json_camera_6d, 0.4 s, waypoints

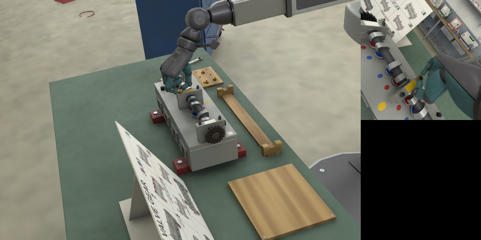R -3 -85 1414, 10 82 56, -76 43 -49, 3, tips 18 32 104, 18 64 105, 7 36 84, -9 31 77, -18 32 69. Base. Camera 850, -12 -83 -55
{"arm": {"position": [-0.003, -0.085, 1.414], "rotation": [0.643, 0.375, -0.668, -0.759, 0.429, -0.489], "gripper": 0.003, "thumb": [0.018, 0.032, 0.104], "index": [0.018, 0.064, 0.105], "middle": [0.007, 0.036, 0.084], "ring": [-0.009, 0.031, 0.077], "little": [-0.018, 0.032, 0.069]}, "base": [0.000, 0.000, 0.000]}

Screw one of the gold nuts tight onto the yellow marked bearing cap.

{"arm": {"position": [-0.002, -0.085, 1.415], "rotation": [0.664, 0.351, -0.661, -0.740, 0.436, -0.512], "gripper": 0.003, "thumb": [0.018, 0.033, 0.104], "index": [0.018, 0.064, 0.105], "middle": [0.007, 0.037, 0.086], "ring": [-0.009, 0.032, 0.078], "little": [-0.018, 0.032, 0.071]}, "base": [0.000, 0.000, 0.000]}
